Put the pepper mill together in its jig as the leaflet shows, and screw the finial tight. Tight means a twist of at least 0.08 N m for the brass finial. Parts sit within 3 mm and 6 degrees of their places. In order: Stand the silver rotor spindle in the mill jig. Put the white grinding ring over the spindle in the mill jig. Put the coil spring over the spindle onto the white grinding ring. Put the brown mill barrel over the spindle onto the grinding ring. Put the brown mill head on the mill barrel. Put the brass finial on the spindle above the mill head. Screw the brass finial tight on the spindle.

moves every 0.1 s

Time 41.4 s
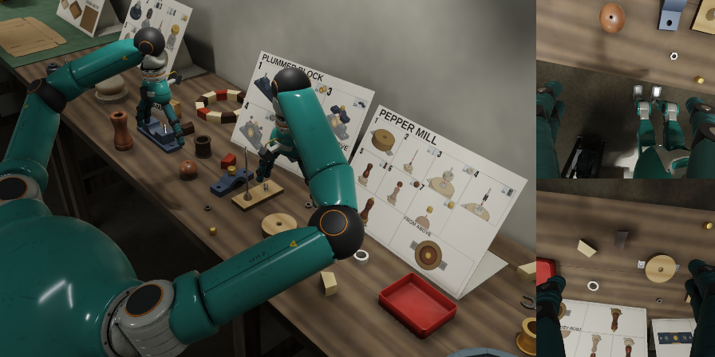C536 R508674486500600500426500567126t500425646i512574647m488574647e524650421 L430681558500600499574499432126t500575645i512426647m488426647e362656556

hold
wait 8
L502500499t500499500i500501500m500501500
L513502494503500497500t500491500i500509500m500509500e503493498
L526504487508499494500t500488500i500512500m500512500e504487496
L536507479514498489500t500489500i500511500m500511500e507487496
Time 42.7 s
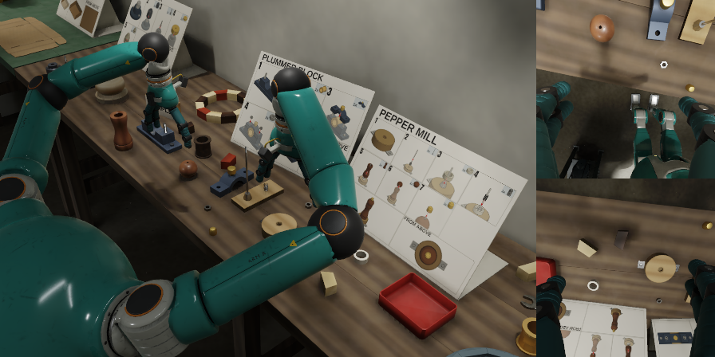C536 R508674486500600500426500567126t500425646i512574647m488574647e524650421 L438682554507599508574500433112t500565646i512436647m488436647e364653555

L541510474519498484500t500492500i500511500m500511500e509491497
L538512473522498481500t500493500i500511500m500511500e509497499
L533512474523498479500t500494500i500511500m500511500
L528512477523498479500t500494500i500511500m500511500
L525513479524497480500t500494499i500511496m500511496
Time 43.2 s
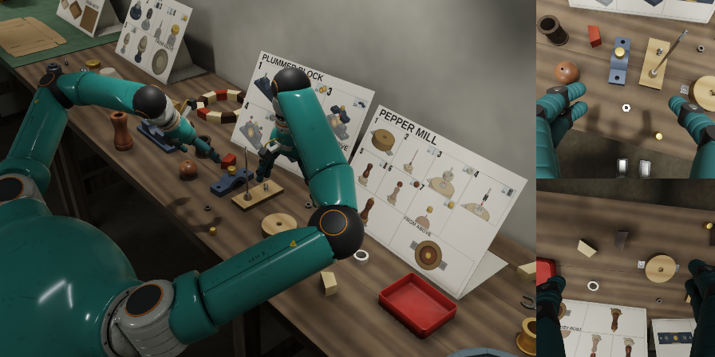C536 R508674486500600500426500567126t500425646i512574647m488574647e524650421 L457688541538579548577501437086t500555646i512452647m488452647e371651554

L523513481524497480500t500493499i500511492m500511492
L521513483525498480500t500492500i500513486m500513486
L521513487525498479500t500491497i500512487m500512487e545508491
L522513491525497479500t500491494i500511492m500511492e549499485
L523512497524497481500t500491490i500510496m500510496e549494480
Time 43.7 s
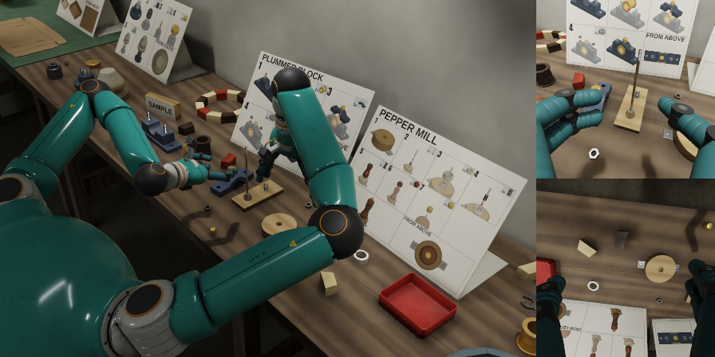C536 R508674486500600500426500567126t500425646i512574647m488574647e524650421 L469695535556531577581500441053t500542641i512471631m488471631e393654550

L522510503522498483500t500487487i500511499m500511499e545492476
L519508509517499487500t500489490i500512500m500512500e532494481
L515504512512499492500t500491494i500505500m500505500e520497487
L508502509506499497500t500494498i500505500m500505500e510497492
Lt500495500i500504500m500504500
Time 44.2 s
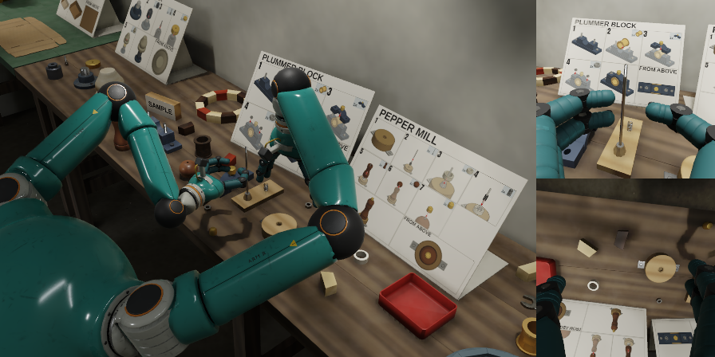C536 R508674486500600500426500567126t500425646i512574647m488574647e524650421 L477697539558501582582500442027t500527629i512483631m488483631e408652541

L500500500500500500500t500495500
Lt500493500
Lt500494500
Lt500494500
L501501501t500495500
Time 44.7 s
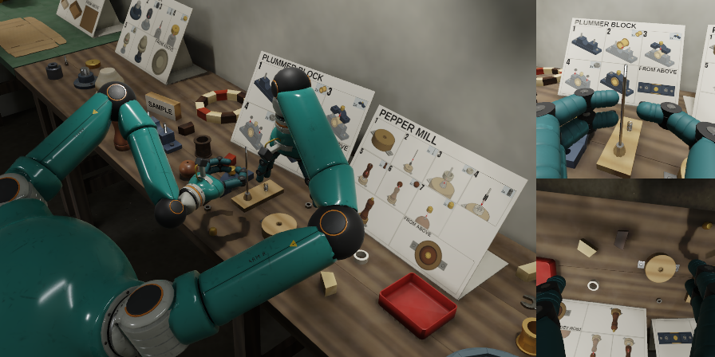C536 R508674486500600500426500567126t500425646i512574647m488574647e524650421 L477697539558502582582500442015t500519630i512486631m488486631e408652541

L505503509t500499499i500501499m500501499e500496498
L510505517t500498500i500500499m500500499e500491496
L513504520i500499500m500499500e500488495
L513503520i500499500m500499500e501491495
L511501517t500499500e500494497
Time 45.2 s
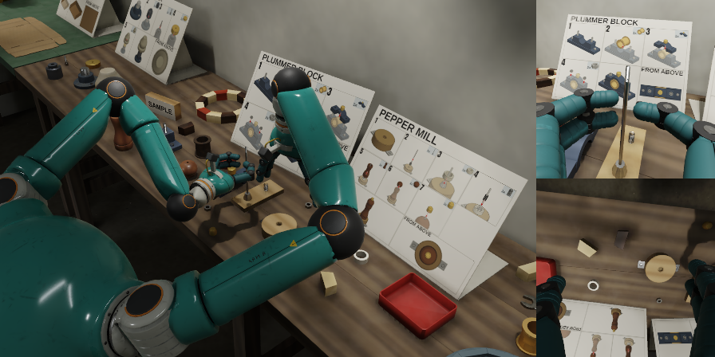C536 R508674485500600500426500567126t500425646i512574647m488574647e524650421 L483698549558501582582500442013t500516630i512485630m488485630e409648539

L508501513t500496499i500504500m500504500
L505500508t500495499
L502500504t500495500i500505500m500505500
Lt500496500i500505500m500505500
L500501500t500497500i500505500m500505500
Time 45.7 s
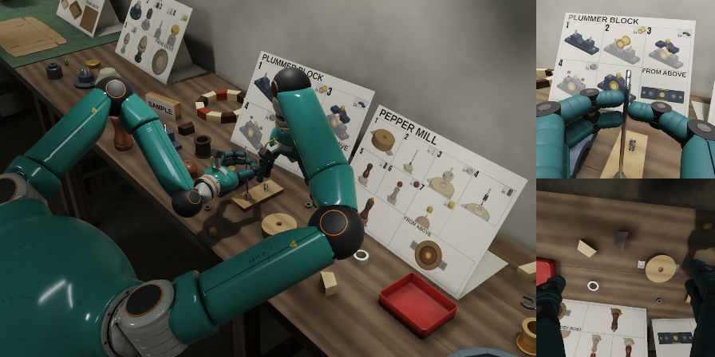C536 R508674485500600500426500567126t500425646i512574647m488574647e524650421 L485698551558501582582500442002t500510629i512491630m488491631e408647539

Lt500497500i500505500m500505500
Lt500500499i500500499m500500499
Lt500498498i500501499m500501499
Lt500496497i500503498m500503498
R501500499t500504500i500496500m500496500 L500499499
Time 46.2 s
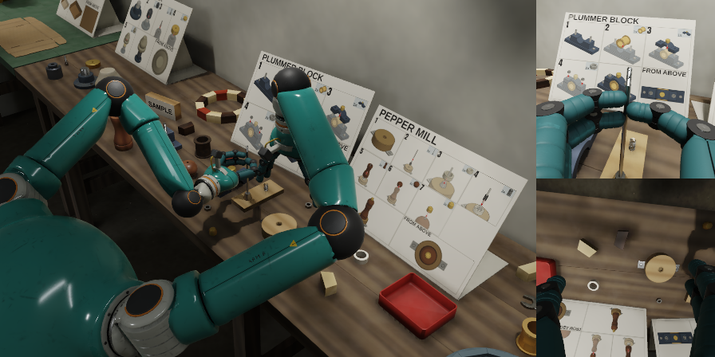C536 R508674485500600500426500567126t500425646i512574647m488574647e524650421 L485699551558501582582500442000t500509629i512493630m488492630e408648539

R507499494500502500500t500512500i500488500m500488500e501496491 L501490498t500495498m500504499
R515497488500505500500e501491482 L504481494i500504498m500504498
R524495481500507500500t500510499i500490499m500490499e500486473 L511478480t500495497m500505498e509482484
R532495475500508500500t500507499i500490499m500490499e499484467 L519482467i500505498e522480472
R537494472500509500500t500506500i500489500m500489500e498484465 L525486459500500500500e529488468
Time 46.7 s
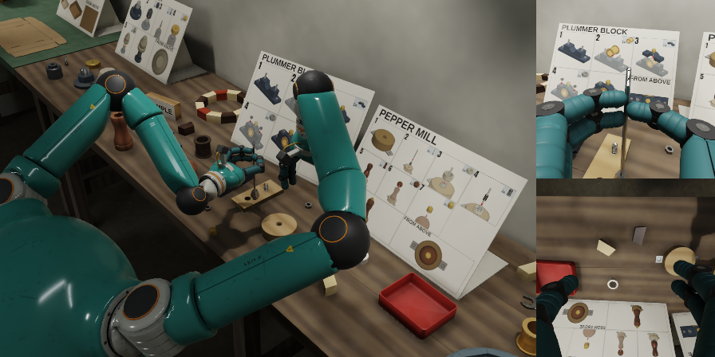C536 R520672476500600500434500575099t500441645i512556646m488556646e524645410 L491690541558501582582500442000t500509630i512493631m488493631e412641533

R537495471500509500500t500506500i500488500m500488500e497487468 L528493456e532494464
R533495475500508499500t500506500i500487500m500487500e498494475 L527499458e531496461
R528495478500506499500t500507500i500488500m500488500e500500482 L525502462e527502467
R522496483500504500500t500508500i500488500m500488500 L519503471e519505477
R515498489t500509500i500488500m500488500 L513505482500501501500
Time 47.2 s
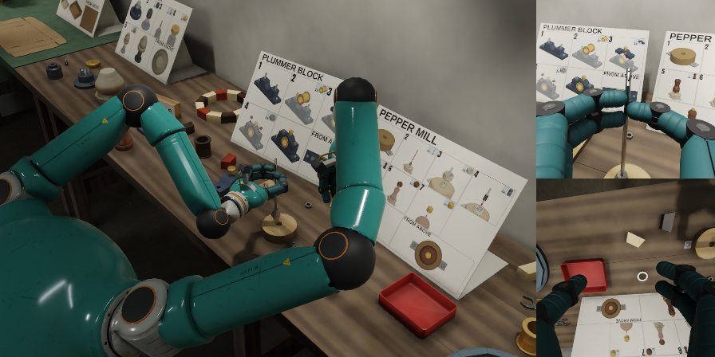C536 R536670464500600501444499583071t500451646i512538647m488538647e524642397 L503690521558501582582500442000t500509630i512493631m488493631e427641515

R507499495t500509500i500489500m500489500 L507504491
Rt500509500i500495500m500495500
Rt500509500i500496500m500496500
R500500500t500512500
Rt500503500i500496500m500496500
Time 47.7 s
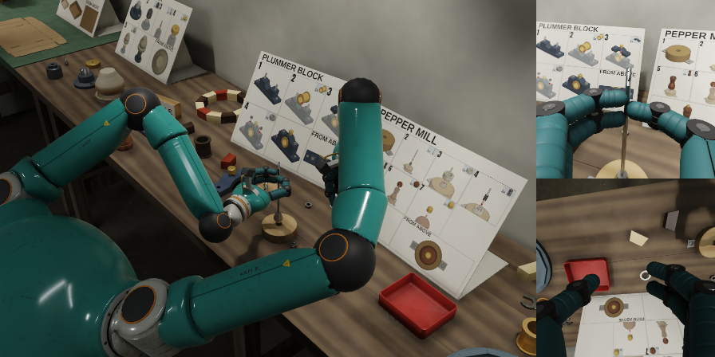C536 R537669463500600500443500583048t500465646i512530647m488530647e524642396 L504690520558502581581501442000t500509630i512493631m488493631e429642513

Rt500512498i500489498m500489498
Rt500501500i500499500m500499500 L500501500
Rt500511498i500495499m500495499 L501503501500501500500
Rt500499501i500505501m500505501 L502505502500503500500
hold
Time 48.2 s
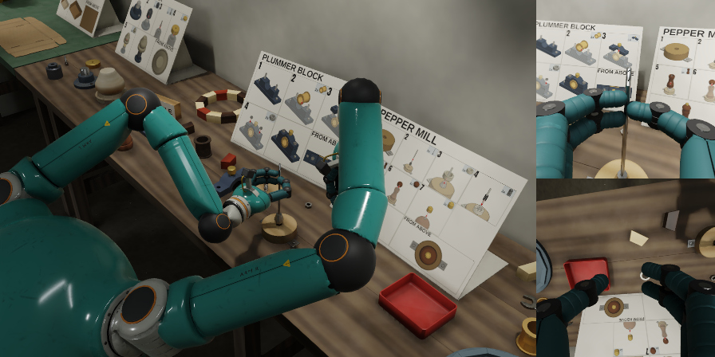C536 R537669463500600500444500583037t500472645i512526646m488526646e524642396 L505692520560502580580501440000t500509630i512493631m488493631e429642514

Ri500505501m500505501
L500500499
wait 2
L501501500
L501502500
L501504500
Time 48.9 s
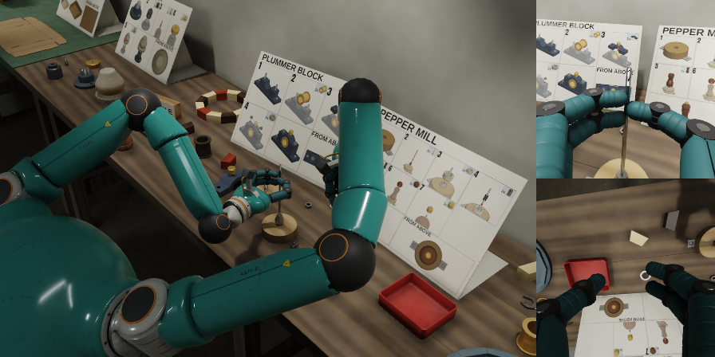C536 R537669463500600500444500583043t500470646i512529647m488529647e524642396 L505692520561502580580501439000t500509630i512493631m488493631e429643514

L500505500
L500505500e502500496
L500505500e502498495
L500503499
hold
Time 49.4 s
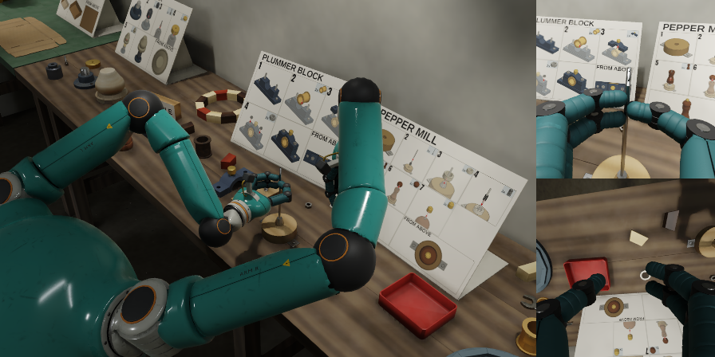C536 R537669463500600501443500583043t500470646i512529647m488529647e524642396 L505695520561502579579501439000t500509630i512493631m488493631e430643512

hold
hold
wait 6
Lt500498501i500501501m500501501
Lt500511511i500485512m500485512
Lt500537519i500460519m500460519
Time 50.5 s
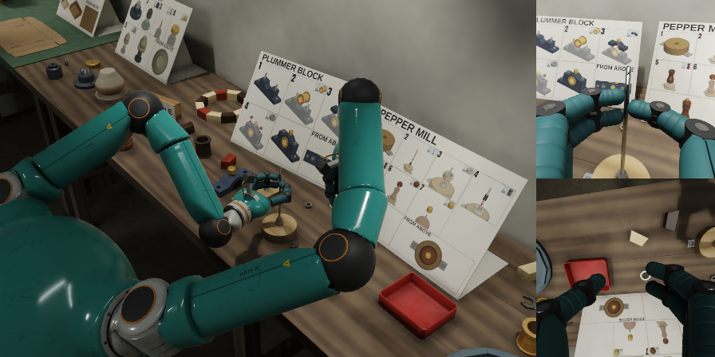C536 R537669463500600500444500583043t500470646i512529647m488529647e524642396 L505695520561502580580501439011t500514636i512486638m488486638e430643512

Lt500555515i500446516m500446516
Lt500553504i500453505m500450504
Li500472497m500467496
Lt500515497i500483496
Lt500504499m500493498
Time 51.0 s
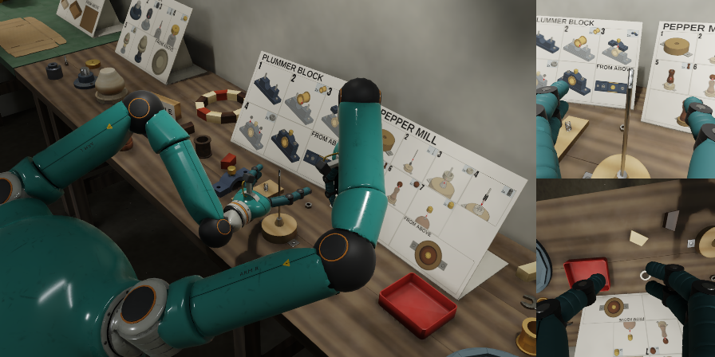C536 R537669463500600500444500583043t500470646i512529647m488529647e524642396 L505695520561502580580501439126t500574646i512430647m488428647e430643512

hold
Lt500501500
hold
R503504505500499499500 L499500499
R510511514501496498500 L497500496
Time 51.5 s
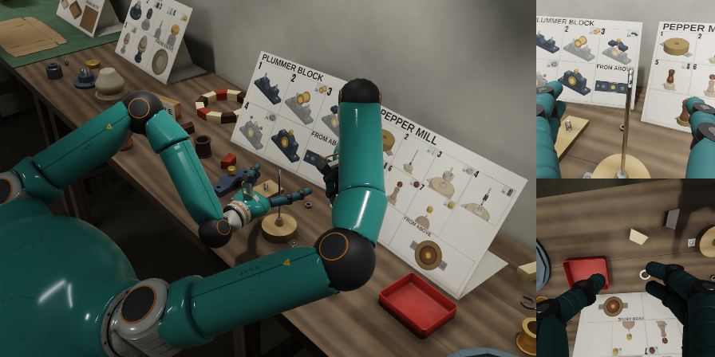C536 R538671465501600501442500582043t500470646i512529647m488529647e524642397 L505695520561502580580501439126t500575646i512426647m488426647e430643512

R516523523503492497500 L494499493
R520539528504487496500 L492499490
R520549531505485495500 L491500487e502496492
R518552533505487495500 L491500486e503492486
R515552535504489496500 L490500487t500493500i500507500m500507500e502491486
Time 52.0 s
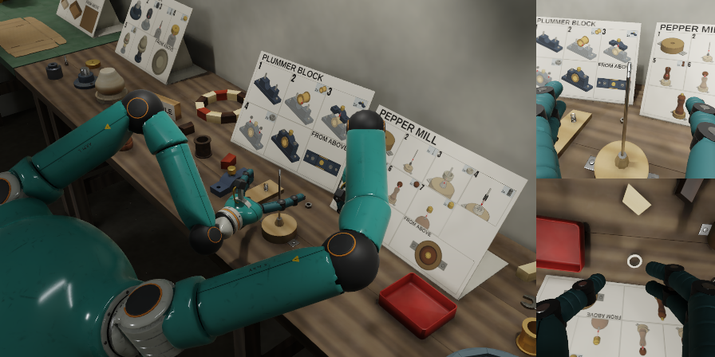C536 R548693481508599509426500567043t500470646i512529647m488529647e527650404 L500695513561502579579501439126t500575646i512426647m488426647e431641508

R513549535504490497500 L491499488t500488500i500512500m500512500e502494489
R510543531504492497500 L493501491i500511500m500511500e501497494
R507532522503494498500 L495499493t500491499i500510499m500510499
R505521513502496499500 L496500495t500493499i500511499m500511499
R502508506 L498500497t500494500i500511500m500511500
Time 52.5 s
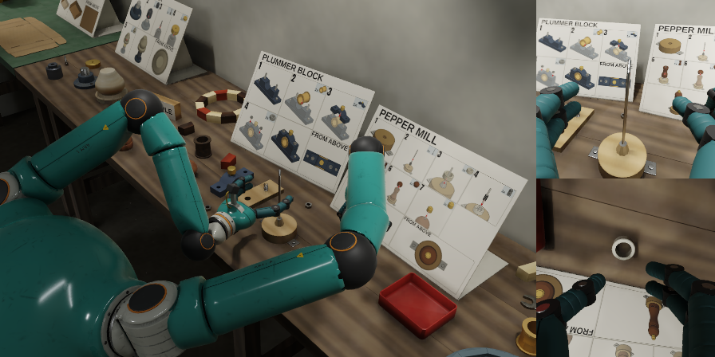C536 R553711494509599514418500557043t500470646i512529647m488529647e529659413 L497695509561502580580500439096t500559645i512445646m488445646e431639505

R500502502 Lt500494500i500512500m500512500
R500500500 L500500500t500493500i500513500m500513500
Lt500492500i500512500m500512500
Lt500492500i500512500m500512500
Lt500491500i500512500m500512500
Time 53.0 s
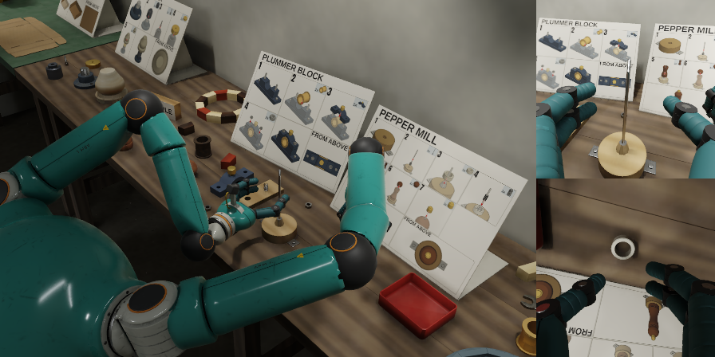C536 R553711494510599514418500558043t500470646i512529647m488529647e529659413 L497695509561502580580500439069t500549646i512463647m488463647e431639505

Lt500491500i500512500m500512500
Lt500491500i500512500m500512500
R500502500 Lt500489500i500512500m500512500
R500513498e501502497 Lt500488500i500512500m500512500
R499524495e502504493 Lt500488500i500507500m500510500
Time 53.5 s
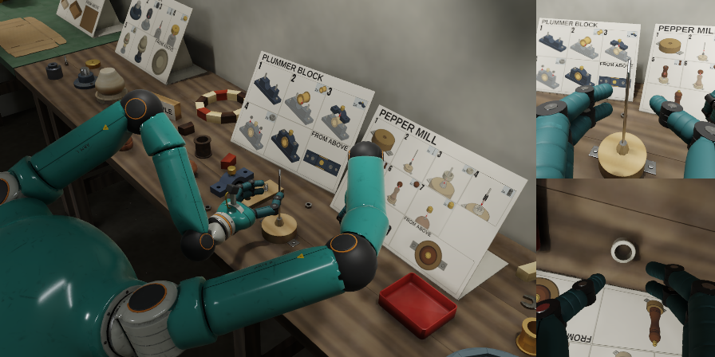C536 R553715493510599514418500558043t500470646i512529647m488529647e529660413 L497695509560502580580500440035t500533646i512480647m488480647e431639505

R499529494 Lt500488500i500505500m500505500
R500529495 Lt500487500i500504500m500504500
R500524498 Lt500493500i500501500m500501500
R500518500t500505500i500494500m500494500 Lt500497499i500505499m500504499
R500510500 Lt500496500i500501500m500501500
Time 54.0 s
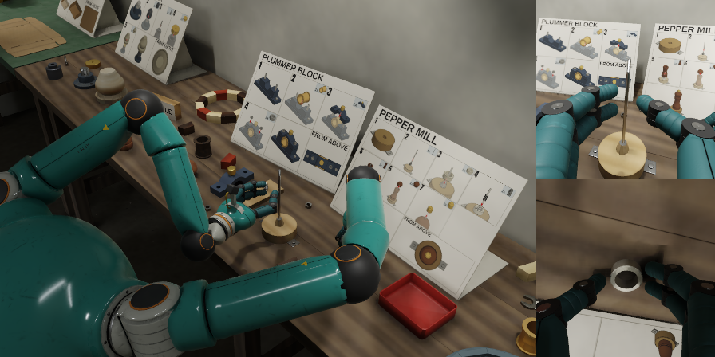C536 R553728492510599514418500558038t500472646i512527647m488527647e530664411 L497695509561502580580501439018t500520645i512485646m488486646e431639505

R500503500t500505500 Lt500497499i500502499m500502499
R500501500t500505500i500494500m500494500 Lt500494498i500503499m500503499
R500501500t500505500i500494500m500494500 Lt500499500i500501500m500501500
R500501500t500501500i500494500m500499500 Lt500497500i500502500m500502500
Rt500503499i500498499m500498499 Lt500503501i500498501m500498501
Rt500506498i500497498m500495498 Lt500500501
Rt500510497i500494498m500493498
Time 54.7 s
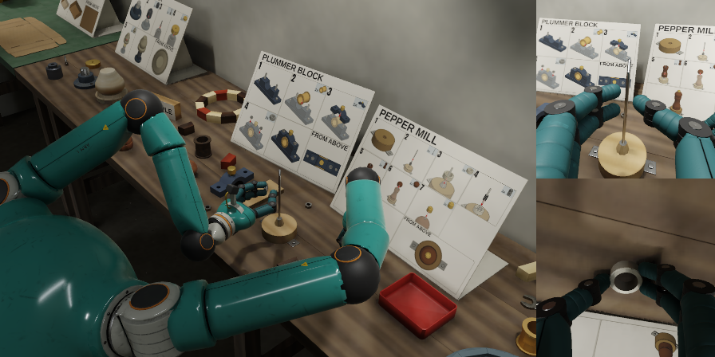C536 R553729492510599514418500558028t500476646i512521647m488522647e531665411 L497695509560502580580500439013t500517645i512486647m488486646e431639505

Rt500510497m500493498
Ri500493498 Lm500499500
R500492500500499500500m500492498 L497498500497499502500
R499480500500497500500 L492494499492498505500
R496464500500493500500 L486490499486496510500
R492452500500488500500 L480486499481494513500
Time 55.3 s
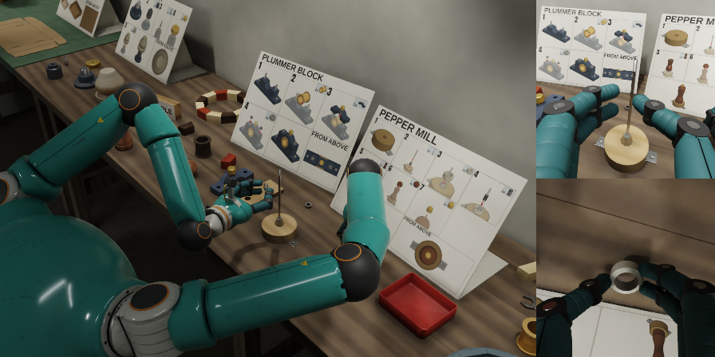C536 R552720492509599515415500553028t500477645i512521647m488522647e530662410 L493693509557516581582500442013t500516646i512485647m488485647e427635509

R486446502500482500500e494477499 L476483499477493515500
R480447505500479500500 L474482500475492516500
R474449510500477500500 L473481500474492515500
R468454515500477500500 L472481500473492514500
R463460519500477500500 L469481500472492514500
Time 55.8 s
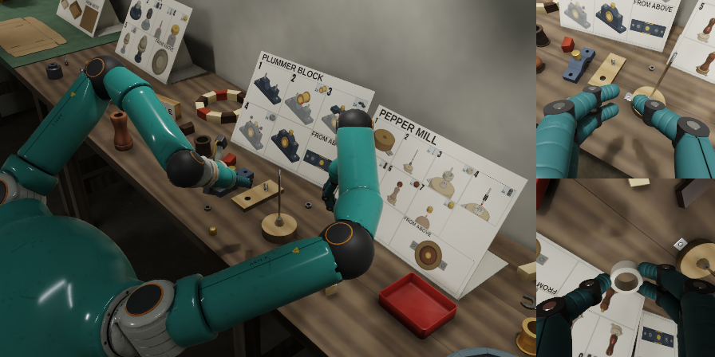C536 R540692496503598518401500517028t500477645i512521647m488522647e527652414 L479684508535565568589500455013t500516646i512485647m488485647e410627523

R460465523500477500500 L467480501470492514500
R458471526499479500500e485485530 L466480501470492513500e469500522
R456476529500480500500e483485533 L464480501470491512500
R457480529500482500500e482489533 L462479501472492511500
R459485527500485500500e482492530 L463480501474493510500
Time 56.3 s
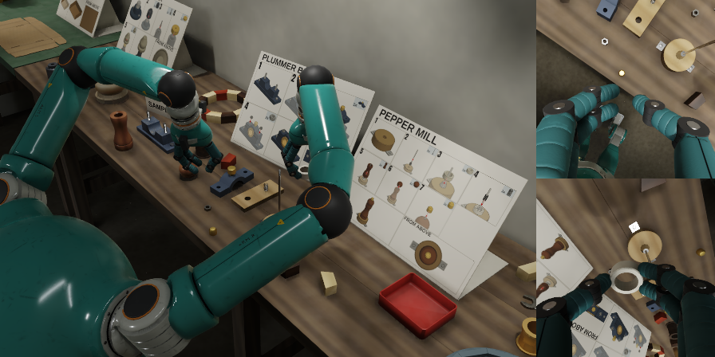C536 R517677510496598517403500477027t500477645i512521647m488522647e519645430 L459674507509597524595499468013t500516646i512485647m488485647e392627536

R465490523500490500500 L467483501479494508500
R474493516500494500500 L474487501485495505500
R485496509501496501500 L485493500492497503500
R494498503 L494498500
R500500500500500500500 L500500500
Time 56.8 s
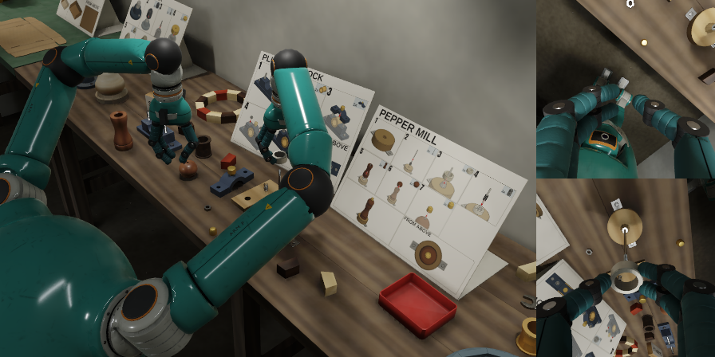C536 R505673518494598517406500466027t500477645i512521647m488522647e513643439 L447668507500600500597500475013t500516646i512485647m488485647e383630541

hold
L500500500500500500500
R500506500
R500517499
R500529498504500502500
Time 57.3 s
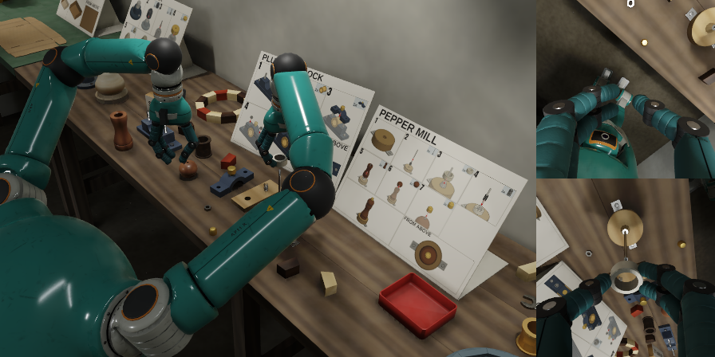C536 R505677518494598516406500466028t500477645i512521647m488522647e514645438 L447668507500600500597500475013t500516646i512485647m488485647e383630541

R501537498509500503500e522520477
R502543497511500504500e523521471
R501546496511500505500
R500548497508500504500
R500550499504500502500
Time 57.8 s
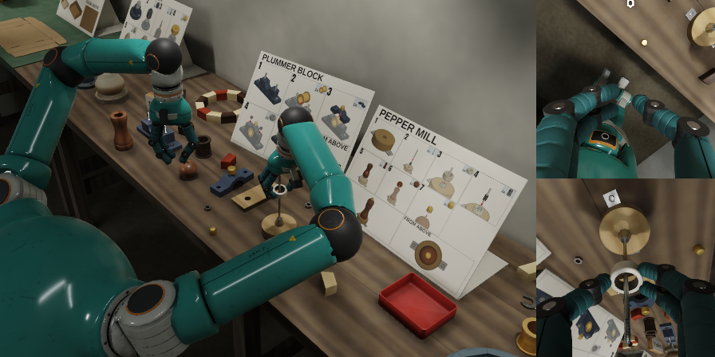C536 R505701517488594533406500466028t500477645i512521647m488522647e525657425 L447668506500600500597500475013t500516646i512485647m488485647e383630541

R499545500
R500537500e504515498
R500529500e502510500
R500522500e501507501
R500514500
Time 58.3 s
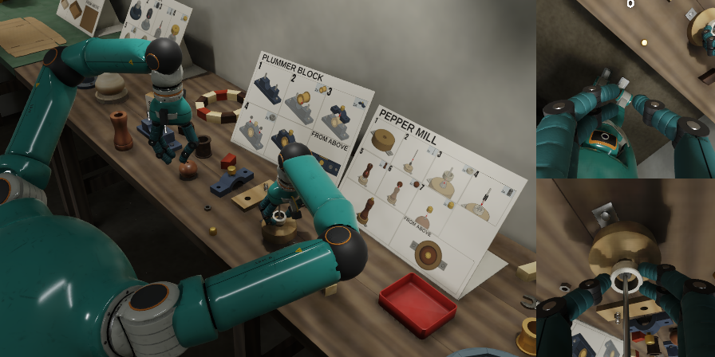C536 R505719517488593534406500466028t500477645i512521647m488522647e528665424 L447668506500600500597500475013t500516646i512485647m488485647e383630541

hold
hold
hold
Rt500506498i500496499m500495499
R500499500t500502500i500499500m500499500
